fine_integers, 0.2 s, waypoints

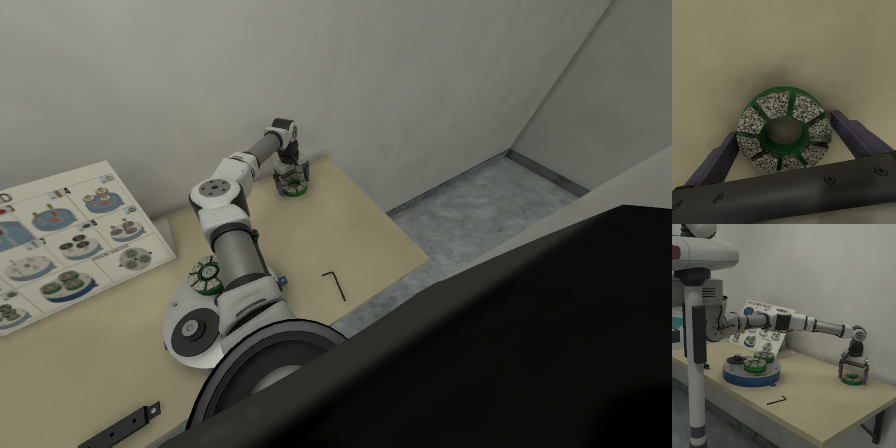R 883 -197 14, 0 1 -100, -26 97 1, 110. Base. Camera 236 -35 604, 54 -29 -79, -47 -88 0
88322,-19726,1395,-4060,31103,148,10983,0,0,0

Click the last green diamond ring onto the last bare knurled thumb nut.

88323,-19735,1381,-4062,31103,151,6983,-2,4,0
